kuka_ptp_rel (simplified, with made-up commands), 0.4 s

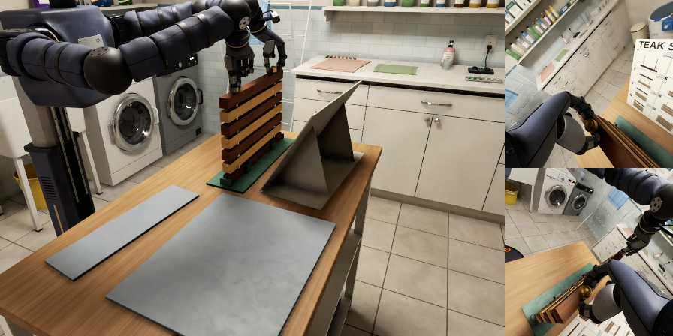R joints 87 27 -69 74 111 -84 -50, 567 -59 294, 0 1 -100, -15 99 1, 35, tips 15 22 124, 24 72 125, 6 71 125, -10 40 66, -22 40 59. L joints 101 29 -92 81 62 -103 100, 646 209 295, 1 0 -100, -60 -80 0, 35, tips 15 -22 124, 24 -72 125, 6 -72 125, -10 -41 66, -21 -39 60. Torso joints 756. Base. Camera 788 -1030 550, -16 87 -46, 99 17 -1

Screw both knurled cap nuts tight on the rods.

R: PTP_REL {A1 -0.11, A2 0.02, A3 0.01, A4 -0.27, A5 0.02, A6 -0.08, A7 -0.28}
L: PTP_REL {A1 -0.08, A2 -0.49, A3 -0.18, A4 -0.89, A5 -0.11, A6 0.10, A7 -0.66}
